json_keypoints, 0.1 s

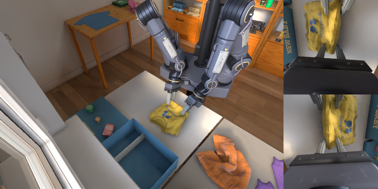R 352 -39 45, 46 11 -88, 88 -20 44, 33. L 378 64 46, 37 -30 -88, -88 20 -43, 33. Base. Camera 977 216 814, -55 -41 -72, -54 84 -6
{"right": {"points": [296.5, -51.5, 150.6, 328.9, -33.6, 33.4, 375.1, -44.0, 56.5]}, "left": {"points": [333.7, 99.6, 152.1, 354.4, 69.2, 34.9, 400.8, 58.4, 57.7]}, "base": [0.0, 0.0, 0.000]}

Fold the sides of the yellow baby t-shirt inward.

{"right": {"points": [295.5, -53.3, 163.5, 322.8, -34.6, 45.2, 369.9, -45.6, 66.0]}, "left": {"points": [332.0, 101.3, 164.0, 347.3, 72.0, 45.7, 394.7, 61.0, 66.3]}}
